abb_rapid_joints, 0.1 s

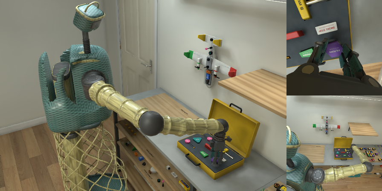R joints 96 66 64 89 -87 -70 32, 742 -551 96, -1 0 -100, -18 -98 0, 44. Torso joints 791. Base. Camera 80 -1703 1188, 17 87 -46, 98 -20 -2
MoveAbsJ [95.5,65.9,64.0,88.8,-87.2,-69.6,32.4], vmax, fine, tool0;
g_MoveTo 44.1;
Set_torso [791.2];
Set_base [0.0,0.0,0.0];

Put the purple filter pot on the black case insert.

MoveAbsJ [93.7,65.8,65.4,88.4,-87.9,-69.2,32.4], vmax, fine, tool0;
g_MoveTo 34.4;
Set_base [0.1,0.0,0.0];
